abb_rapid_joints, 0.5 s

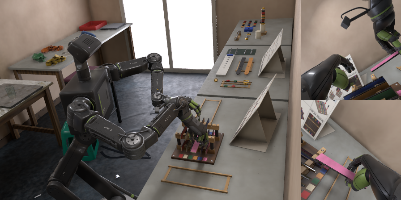R joints 73 32 -69 93 50 -93 68, 560 -145 175, -15 4 -99, 96 -25 -16, 25, tips 15 26 124, 24 65 125, 6 66 125, -10 41 61, -21 40 55. L joints 93 31 -116 117 -6 -70 111, 557 37 213, 66 -17 -73, -71 17 -68, 20, tips 15 -29 124, 24 -64 126, 7 -64 125, -10 -40 66, -22 -39 59. Torso joints 420. Base. Camera 599 -1389 1051, -17 88 -45, 98 12 -13
T_ROB_R: MoveAbsJ [73.4,31.7,-68.6,92.9,49.7,-92.9,68.0], vmax, fine, tool0;
T_ROB_R: g_MoveTo 24.9;
T_ROB_R: Set_thumb [15.0,25.9,124.3];
T_ROB_R: Set_index [23.6,65.5,125.3];
T_ROB_R: Set_middle [6.3,66.2,124.9];
T_ROB_R: Set_ring [-9.5,41.3,61.0];
T_ROB_R: Set_little [-20.9,40.3,55.2];
T_ROB_L: MoveAbsJ [93.1,31.3,-116.3,116.9,-6.4,-70.5,111.3], vmax, fine, tool0;
T_ROB_L: g_MoveTo 19.7;
T_ROB_L: Set_thumb [15.1,-29.4,124.2];
T_ROB_L: Set_index [23.9,-64.2,125.5];
T_ROB_L: Set_middle [6.7,-63.9,125.1];
T_ROB_L: Set_ring [-9.6,-40.0,66.0];
T_ROB_L: Set_little [-21.5,-38.8,59.1];
Set_torso [419.8];
Set_base [0.0,0.0,0.0];

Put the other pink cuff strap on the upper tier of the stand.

T_ROB_R: MoveAbsJ [81.8,14.6,-66.6,76.7,58.7,-103.0,68.4], vmax, fine, tool0;
T_ROB_R: g_MoveTo 10.1;
T_ROB_R: Set_thumb [15.8,30.0,123.5];
T_ROB_R: Set_index [23.2,62.6,124.5];
T_ROB_R: Set_middle [6.3,65.0,124.7];
T_ROB_R: Set_ring [-9.6,41.5,61.0];
T_ROB_R: Set_little [-20.6,40.3,55.1];
T_ROB_L: MoveAbsJ [85.7,27.6,-120.1,117.5,-33.2,-86.7,117.5], vmax, fine, tool0;
T_ROB_L: g_MoveTo 19.4;
T_ROB_L: Set_thumb [15.3,-29.5,124.2];
T_ROB_L: Set_ring [-9.7,-39.9,65.9];
T_ROB_L: Set_little [-21.3,-38.9,59.2];
